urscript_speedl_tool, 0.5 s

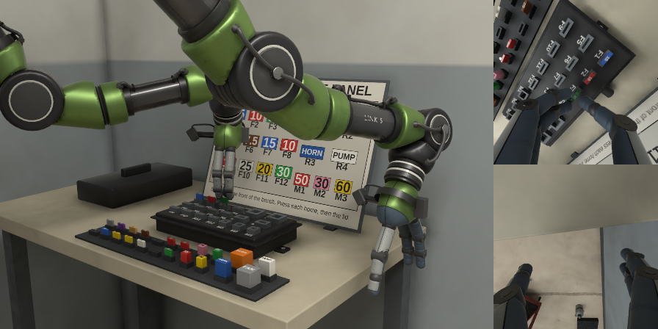R 239 371 844, 0 100 0, 66 0 75, 126, tips 0 -75 146, 12 74 147, -12 74 147. L -47 298 1094, -6 99 -14, 14 14 98, 9, tips 0 13 145, 12 -14 146, -12 -12 146. Base. Camera 376, 0 22 98, 100 1 0

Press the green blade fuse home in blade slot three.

speedl(in_tool([0.000, 0.000, 0.000, 0.00, 0.00, 0.00]), a=5) # right
rq_move(0) # right
set_thumb([0.000, 0.000, 0.000]) # right
set_index([0.000, 0.000, 0.000]) # right
set_middle([0.000, 0.000, 0.000]) # right
speedl(in_tool([0.002, -0.005, -0.008, -0.16, 0.00, 0.61]), a=5) # left
rq_move(233) # left
set_thumb([0.000, 0.000, 0.000]) # left
set_index([0.000, 0.000, 0.000]) # left
set_middle([0.000, 0.000, 0.000]) # left
set_base([0.000, 0.000, 0.000])
